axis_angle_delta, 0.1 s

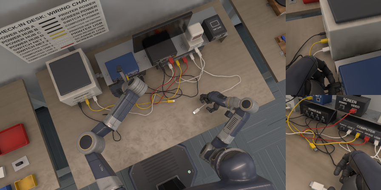R 316 -338 821, -10 46 -88, 98 21 0, 14, tips 17 26 106, 17 67 108, 6 44 74, -10 41 66, -21 39 60. L 607 24 882, 48 -25 -84, 8 -94 32, 0, tips 14 -36 105, 19 -58 109, 6 -45 62, -10 -43 56, -22 -42 51. Base. Camera 302 36 1996, 17 -8 -98, -42 -91 0

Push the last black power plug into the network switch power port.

right position: 0.1 0.0 -0.1; gripper: 1.4; thumb: 0.0 0.0 0.0; index: 0.0 0.0 0.0; middle: 0.0 0.0 0.0; ring: 0.0 0.0 0.0; little: 0.1 0.0 0.0
left position: -0.3 0.1 0.0; rotation: 0.48 -0.01 -0.88 0.3; gripper: 0.0; thumb: 0.2 -0.7 -0.3; index: 0.1 0.9 -0.5; middle: 0.0 0.0 0.0; ring: 0.0 0.1 0.0; little: 0.1 0.1 0.0
base: 0.0 0.0 0.0
